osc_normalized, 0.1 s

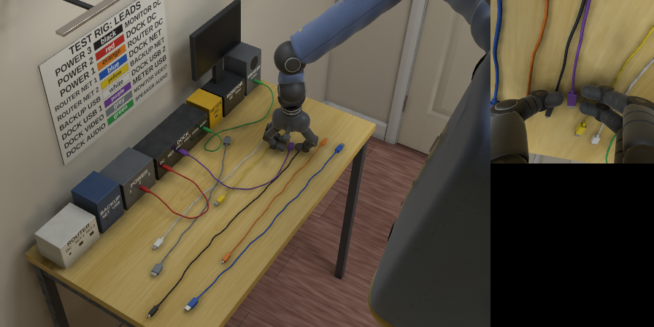R 681 -518 7, 6 -18 -98, 96 30 1, 26, tips 0 -25 159, 15 23 160, -15 23 160. Base. Camera -13 810 1370, 39 -61 -69, -84 -55 0

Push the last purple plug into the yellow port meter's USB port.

[0.000, 0.000, 0.000, 0.000, 0.000, 0.000, 0.76, 0.000, 0.015, 0.000, 0.000, -0.016, 0.000, 0.000, -0.016, 0.000, 0.000, 0.000, 0.000]
